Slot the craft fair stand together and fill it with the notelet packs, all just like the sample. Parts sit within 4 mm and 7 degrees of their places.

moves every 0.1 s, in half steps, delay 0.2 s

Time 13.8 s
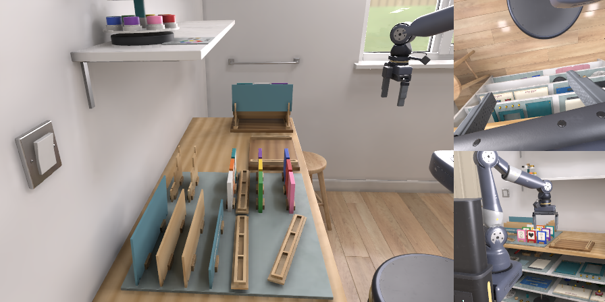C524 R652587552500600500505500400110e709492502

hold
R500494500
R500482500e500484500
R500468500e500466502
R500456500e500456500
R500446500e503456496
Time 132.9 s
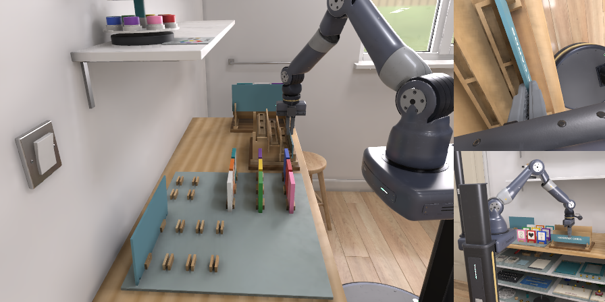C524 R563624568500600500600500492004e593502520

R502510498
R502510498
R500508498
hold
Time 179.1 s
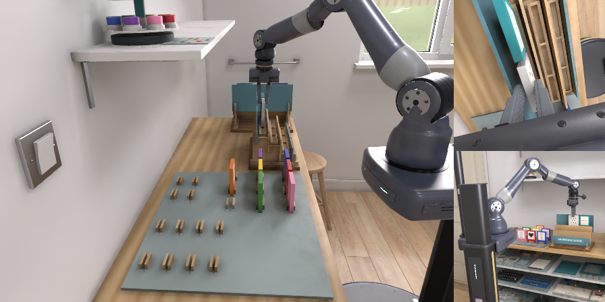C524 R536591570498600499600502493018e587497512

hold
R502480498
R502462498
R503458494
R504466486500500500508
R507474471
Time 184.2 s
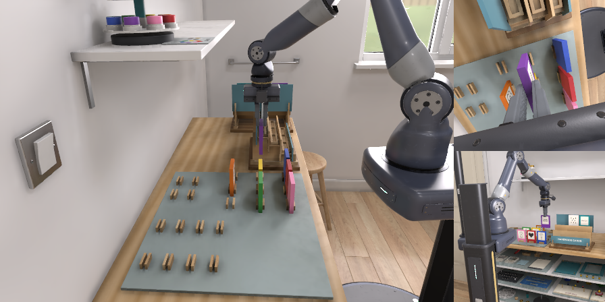C524 R530592514500600499600500492011e587482483

R529452571
R520470590500498502500
R509492599
R500510599
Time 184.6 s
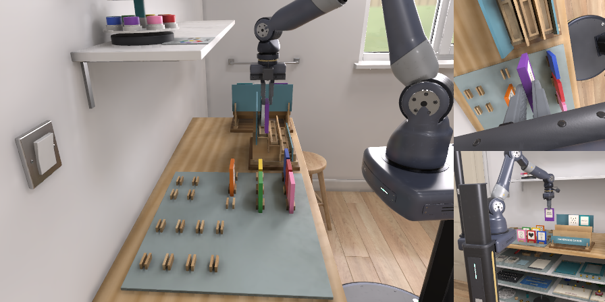C524 R536578526500600499600500492011e596478483

R496530587
R495540570502500500500
R497538542
R499530518
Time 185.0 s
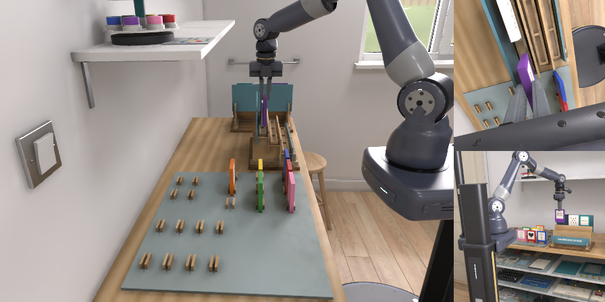C524 R535582546499600499600501493011e592484494

R499516506
hold
hold
hold
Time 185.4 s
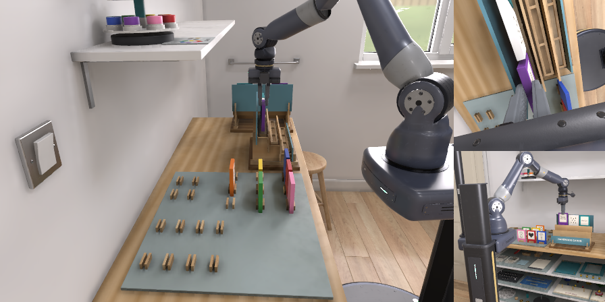C524 R535588550499600499600501493011e589488500

hold
hold
R501498496
hold
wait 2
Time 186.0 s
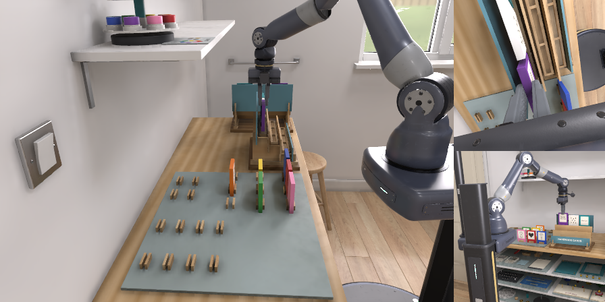C524 R535588550499600500600501493011e589488499

R502500500
R502504498
R502506498
R500506498
R500506498
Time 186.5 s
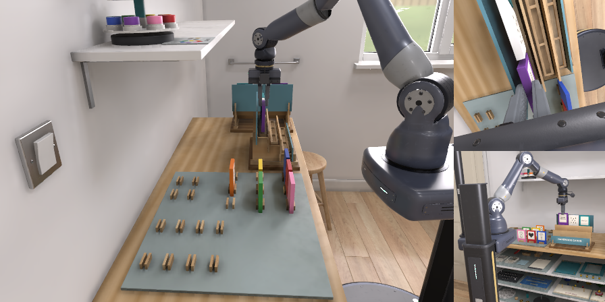C524 R535588550499600500600501493011e589488499

R502506498
R502506500
R502508500
R502508500
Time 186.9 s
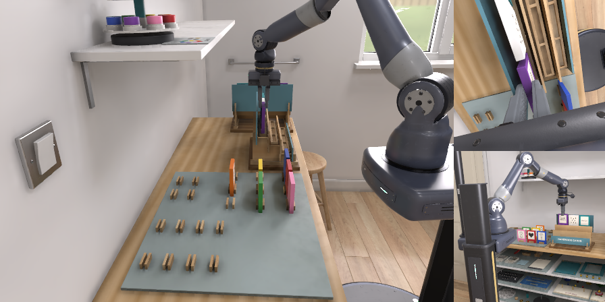C524 R535590550499600500600501493011e588488500

R502506498500500502500
R502504498
hold
hold
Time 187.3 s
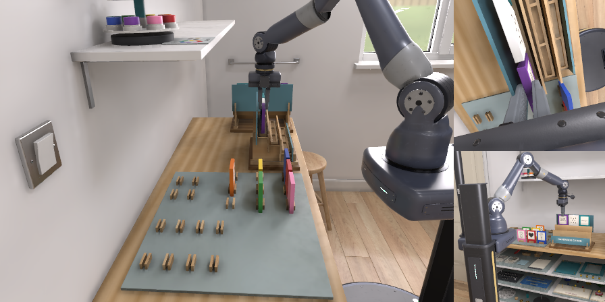C524 R535591550498600499600502493011e588489500

R500500500500500500507
hold
R502500498
hold
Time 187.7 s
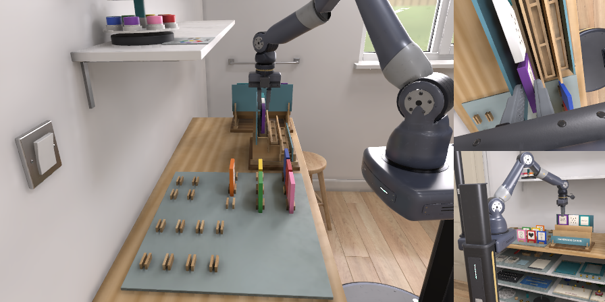C524 R535591550498600499600502493018e588489500

hold
R500498500
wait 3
R502480498
R502464498
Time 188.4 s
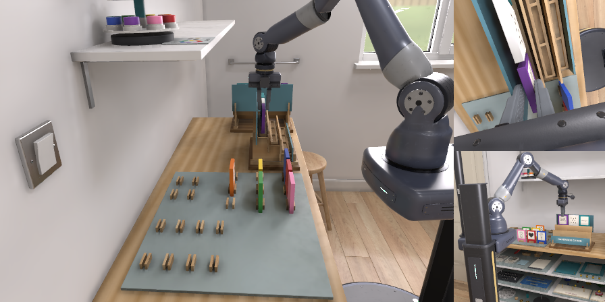C524 R535591550498600499600502493018e588489500

R499460496
R496466489500500500508
R486474472
R477482454
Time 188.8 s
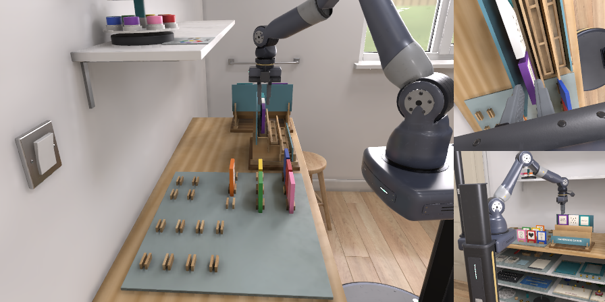C524 R535586550498600499600502493018e590487499

R468494436
R461506425
R458518420500500498500
R458530418
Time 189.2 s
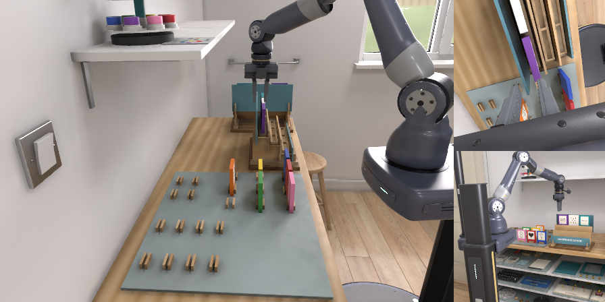C524 R530582540498600499600502493026e589484493

R460542421
R460552419
R458562418
R458566420498500500500
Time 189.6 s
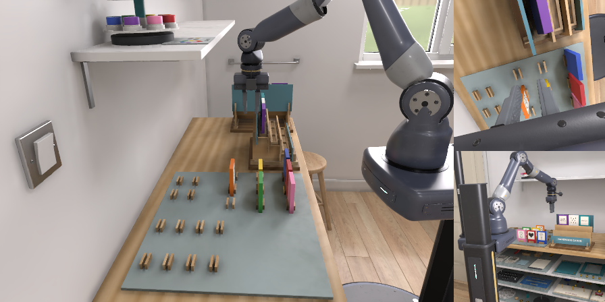C524 R521588523499600500600501493026e584485487

R460564421
R460562423
R466556434
R472548447
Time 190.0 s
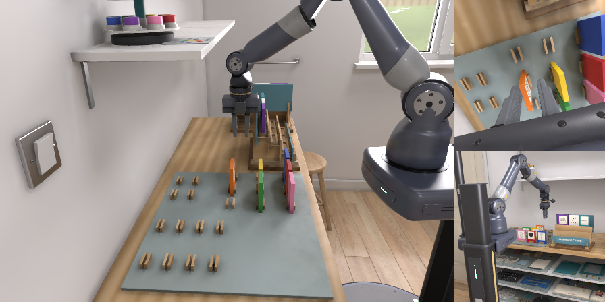C524 R512602505500600499600500493026e573491482

R483534467
R493522483
hold
hold
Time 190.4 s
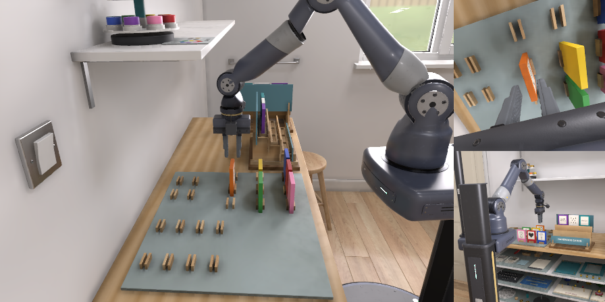C524 R506613493500600499600500493026e565497478

R502498500
hold
hold
hold
hold
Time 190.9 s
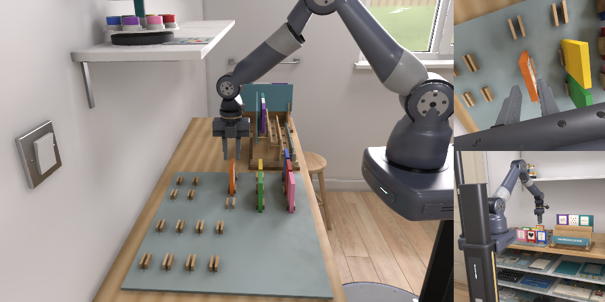C524 R505615493500600499600500493026e565497478

R502498502
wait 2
R502500500
hold
R502510500500502500500
R502528498
R502536498
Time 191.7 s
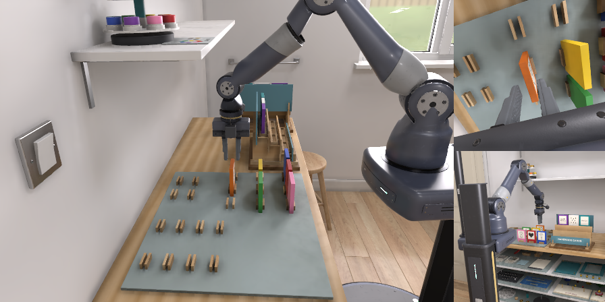C524 R505615493500600499600500493026e565497478

R502532500
R502518500
R502506500
hold
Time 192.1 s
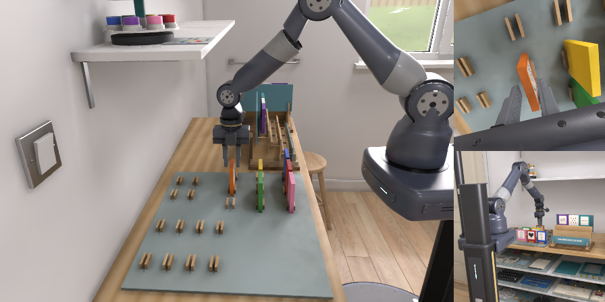C524 R505621493500600499600500492026e562501479

R502498500500500500483
hold
hold
hold
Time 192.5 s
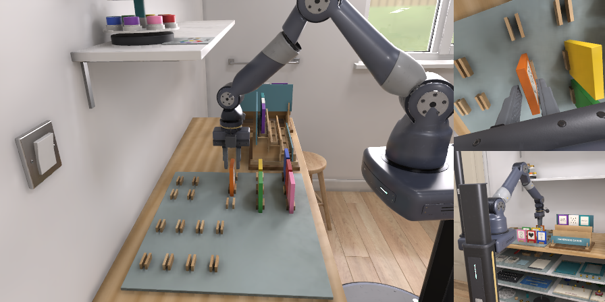C524 R505622493500600499600500492024e561502479

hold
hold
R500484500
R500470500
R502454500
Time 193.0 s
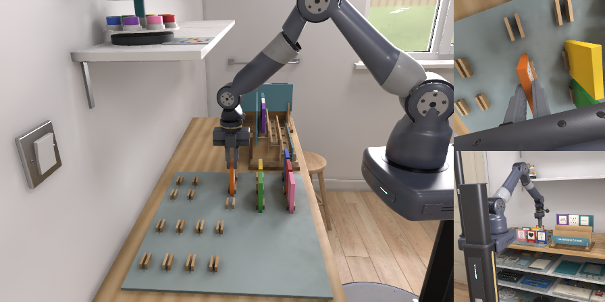C524 R505622493500600499600500492011e561502479

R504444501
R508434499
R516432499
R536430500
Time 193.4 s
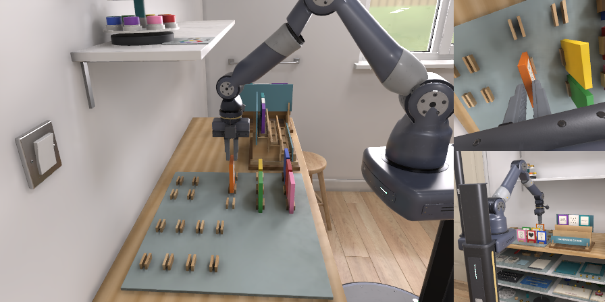C524 R505613493500600499600500492012e565497478

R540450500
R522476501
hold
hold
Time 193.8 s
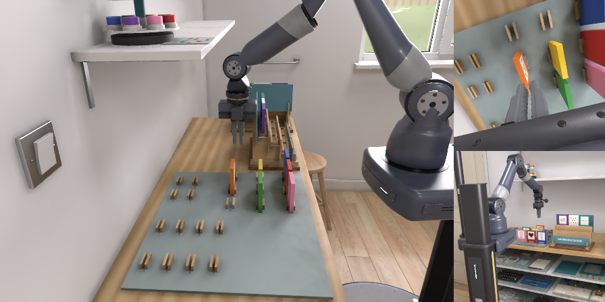C524 R511600493499600499600500492008e575488476

R498518500500500500517
R492538501
R480554501500498500500
R469558501500496500500
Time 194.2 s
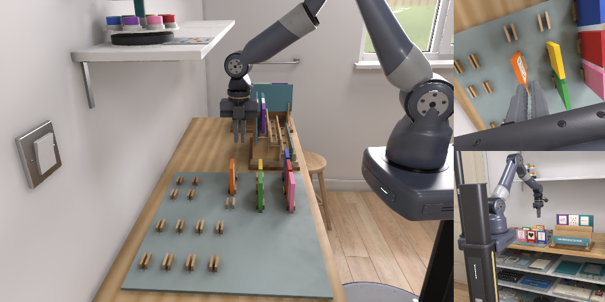C524 R511601493500600499600500492011e574488476

R476548500
R486534500
R496518499
R500504500
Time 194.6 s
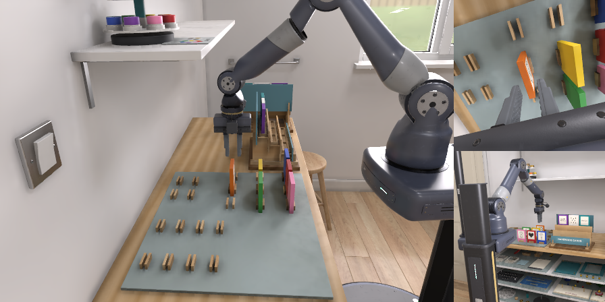C524 R506612493500600499600500494025e566496478

hold
hold
hold
R502518500
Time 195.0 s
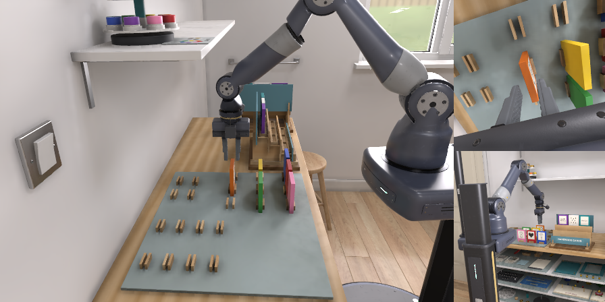C524 R505615493500600499600500494025e564498478

R502536500500498500500
R502536500
R500524500
hold
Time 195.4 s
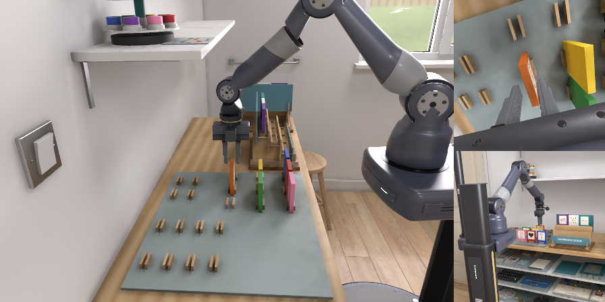C524 R505619493500600499600500494025e563500479

R502502498
R502498498500500502484
R502498500
hold
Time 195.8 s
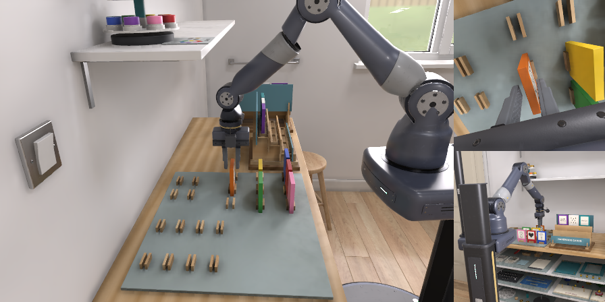C524 R505622493500600499600500495025e561502479

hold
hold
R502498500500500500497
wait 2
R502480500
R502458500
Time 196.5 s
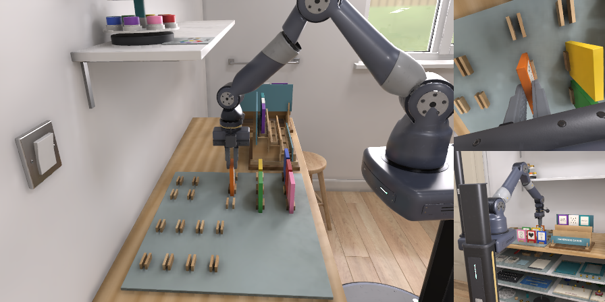C524 R505622493500600499600500495011e561502479

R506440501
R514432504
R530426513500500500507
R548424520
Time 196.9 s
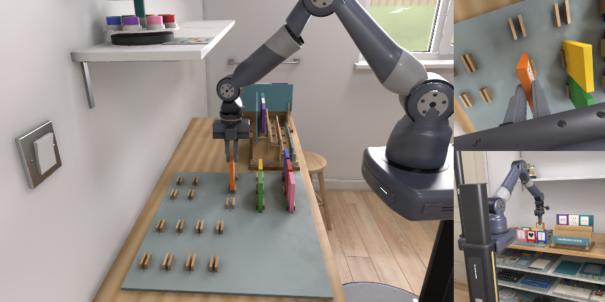C524 R505614493500600499600500495011e565497478

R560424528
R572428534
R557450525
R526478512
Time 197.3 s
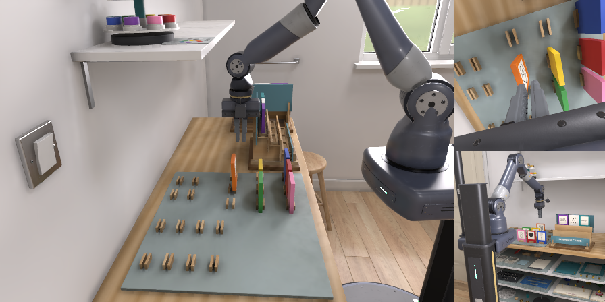C524 R514598497499600499600501495008e577486477

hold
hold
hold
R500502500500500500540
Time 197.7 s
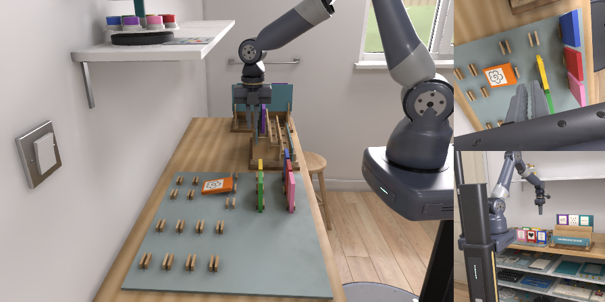C524 R522592501499600499600501495008e585482477

R498506500500500500540
R492510499502504500540
R486514498502510500540
R480518499504520501540
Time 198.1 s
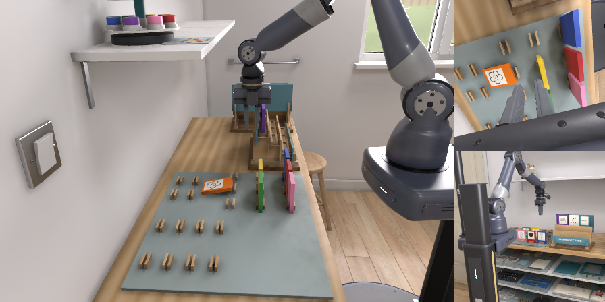C524 R521593501500600499600500495023e584482478

R476520498508530499540
R476524498509536497538
R476524498509536497500
R476526498509536497500
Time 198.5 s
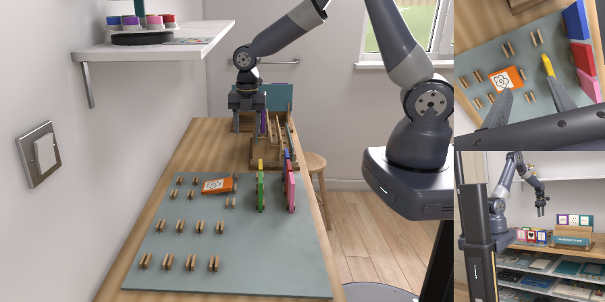C524 R517596500500600503598500480059e579485478

R476526498509536497500
R478528499509536495500
R478528499509536495500
R476530498507536495500
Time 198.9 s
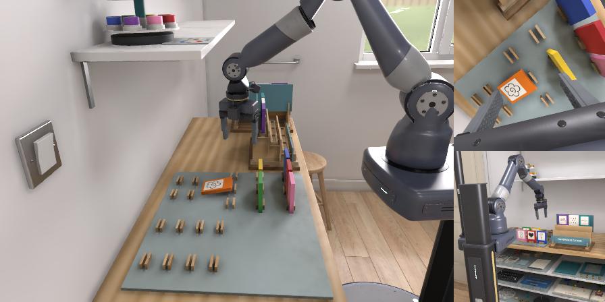C524 R511602500504600508589500454088e572490477

R476530496507536495500
R478530497507536495500
R480530497505536495500
R478530497505536493500
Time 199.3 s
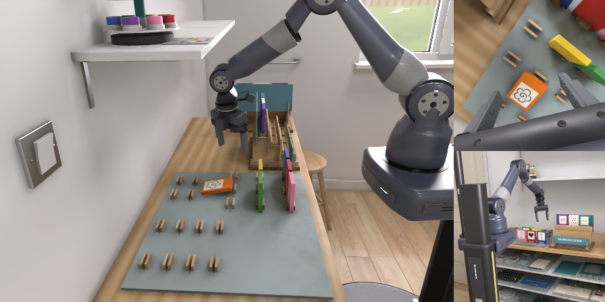C524 R506609499511599512573500432088e563498477

R476530496505536493500
R477530494505536493500
R479530495503536492500
R478530497503536492500
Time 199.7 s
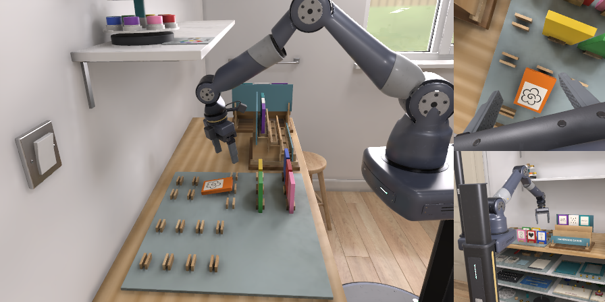C524 R501616498520597512552500414088e555508477

R478528497503536492500
R479528495501536492500
R479528493501536492500
R479526495501534492500
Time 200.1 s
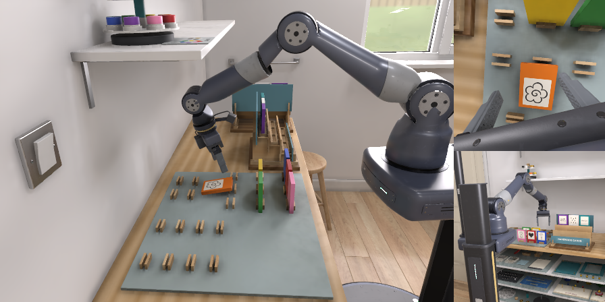C524 R495623497529595508527500404088e548521478

R479524495501532492500
R481522495499524494500
R485522496498514498500
R490520498500506500500
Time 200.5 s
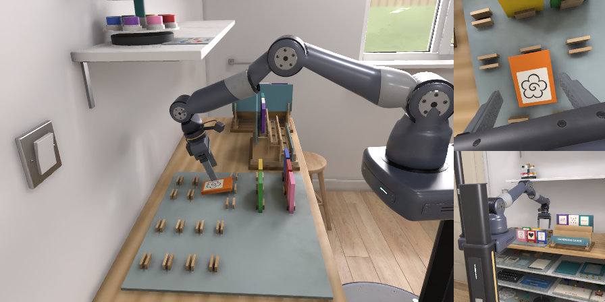C524 R490628496536593500501500400088e543536480

R496516499
R500510498
R502506498
R502504500
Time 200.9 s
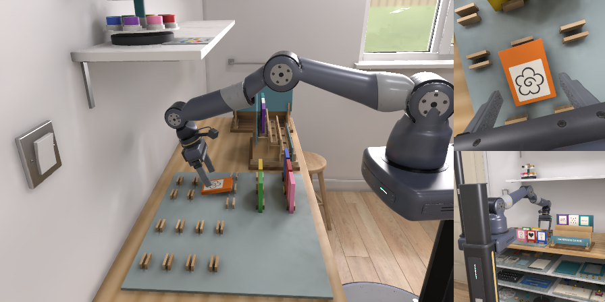C524 R488633495538593498494500400088e541544480

hold
hold
hold
R502504498
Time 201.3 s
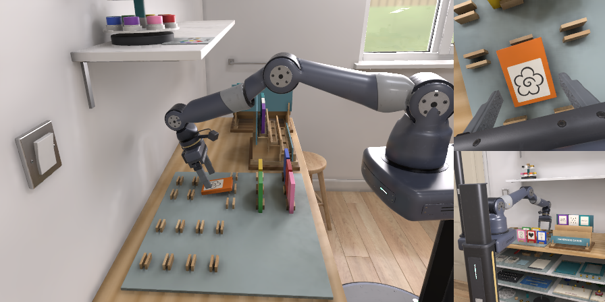C524 R488634495538593498494500400088e541545480

R506512499
R509518497
R510518500
R510516500
R508514499
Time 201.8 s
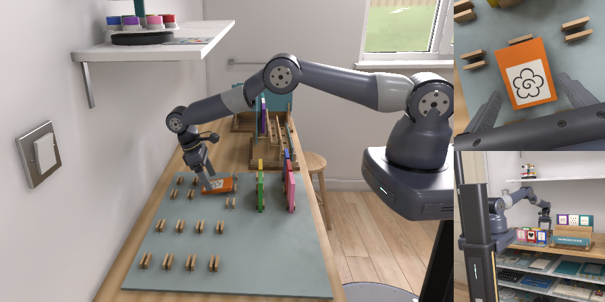C524 R489637495538593498494500400088e541546480

R506512499
R506510499
R504504501
hold
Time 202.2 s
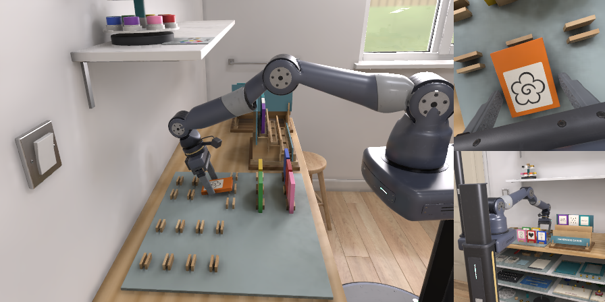C524 R490640495538593498494500400088e541546480

R502498500500500500482
hold
hold
hold
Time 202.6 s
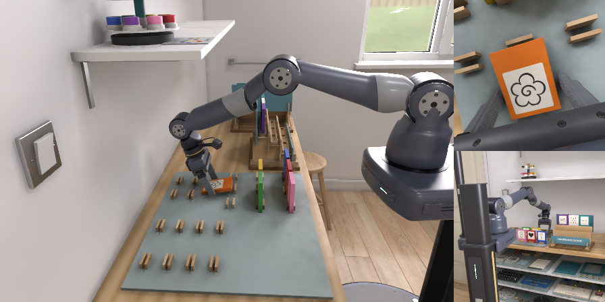C524 R490641495538593498494500400082e541546480

hold
hold
R502486500
R502472500
R502458500
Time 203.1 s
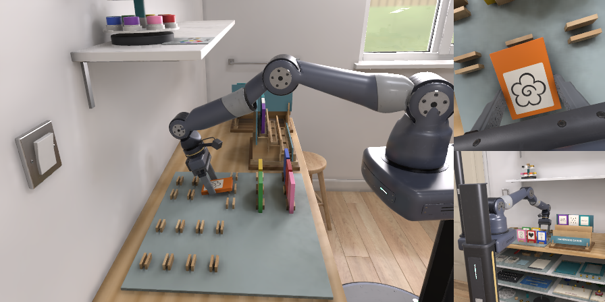C524 R490641495538593498494500400072e541546480

R502448500
R506436501
R514432502
R530426505500500502500
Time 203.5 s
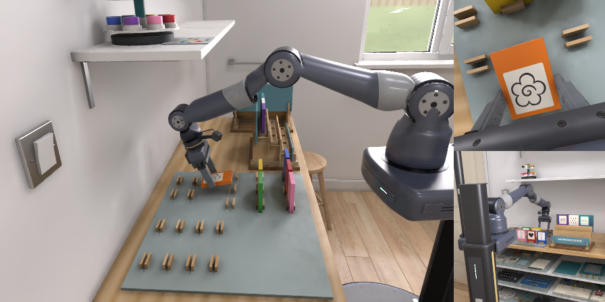C524 R490633495537593498494500400072e542540480

R547426509501500508500
R562428516501502518500
R572430519502502527500
R578436520503500531500
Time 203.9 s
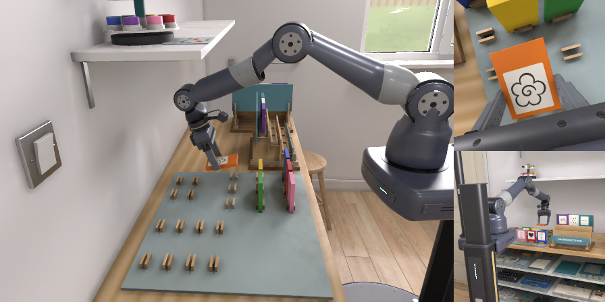C524 R496618496535594498494500400072e548522480

R577440522503500533500
R575450524503500533500
R575454526503500533500
R576458530503500535500
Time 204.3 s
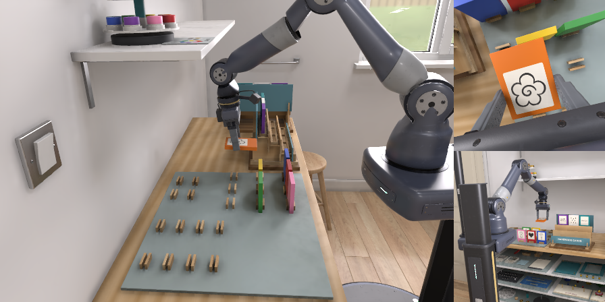C524 R512604501512599499493500400072e569494481

R574464534503500535500
R571468538503502533500
R566472541503502533500
R561476548503500533500
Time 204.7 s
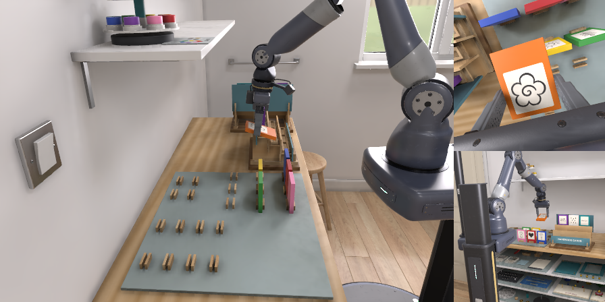C524 R528595508485599501493500400072e591479480

R558478556505500533500
R553480563505500533500
R544482566503500533500
R535484572503500533500
